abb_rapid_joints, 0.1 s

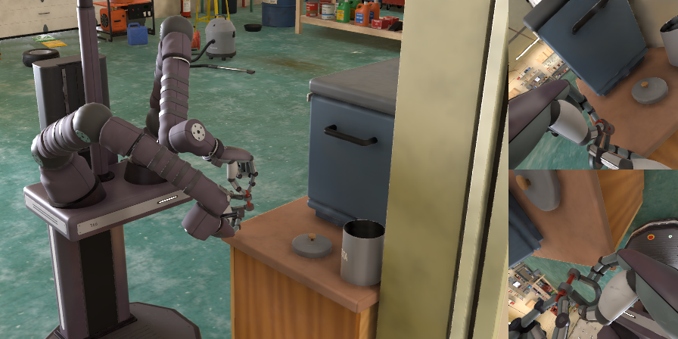R joints -4 57 15 82 33 69 51, 486 129 96, -59 78 20, -2 24 -97, 49, tips 14 10 140, 24 72 141, 7 74 140, -9 36 58, -23 36 52. L joints -47 32 -16 119 -55 81 143, 518 150 147, 3 27 -96, -19 -95 -27, 0, tips 16 -33 140, 15 -50 140, 7 -38 65, -10 -37 58, -23 -35 52. Torso joints 511. Camera 1811 -983 912, -69 62 -38, 67 74 0
T_ROB_R: MoveAbsJ [-3.9,56.6,15.2,82.4,32.5,69.1,51.4], vmax, fine, tool0;
T_ROB_R: g_MoveTo 48.7;
T_ROB_R: Set_thumb [14.2,9.6,139.8];
T_ROB_R: Set_index [23.8,72.3,140.7];
T_ROB_R: Set_middle [6.6,74.3,140.5];
T_ROB_R: Set_ring [-9.2,36.5,57.8];
T_ROB_R: Set_little [-23.1,35.6,52.0];
T_ROB_L: MoveAbsJ [-46.8,31.7,-16.3,118.5,-55.5,80.6,143.3], vmax, fine, tool0;
T_ROB_L: g_MoveTo 0.0;
T_ROB_L: Set_thumb [15.7,-32.7,139.6];
T_ROB_L: Set_index [15.1,-50.1,140.4];
T_ROB_L: Set_middle [7.1,-37.6,65.2];
T_ROB_L: Set_ring [-9.5,-36.7,57.8];
T_ROB_L: Set_little [-23.0,-35.4,51.6];
Set_torso [511.3];

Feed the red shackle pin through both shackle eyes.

T_ROB_R: MoveAbsJ [-4.0,56.6,15.2,82.3,32.5,69.2,51.6], vmax, fine, tool0;
T_ROB_R: g_MoveTo 33.8;
T_ROB_R: Set_thumb [19.0,48.5,129.9];
T_ROB_R: Set_index [21.7,51.5,134.3];
T_ROB_R: Set_middle [5.5,53.1,133.1];
T_ROB_R: Set_little [-23.1,35.7,52.0];
T_ROB_L: MoveAbsJ [-46.1,29.0,-15.7,121.3,-59.0,77.0,137.1], vmax, fine, tool0;
T_ROB_L: Set_thumb [17.7,-45.7,135.6];
T_ROB_L: Set_index [18.1,-34.1,133.4];
T_ROB_L: Set_middle [7.0,-37.2,65.6];
T_ROB_L: Set_ring [-9.7,-35.9,57.6];
T_ROB_L: Set_little [-23.0,-35.0,52.0];
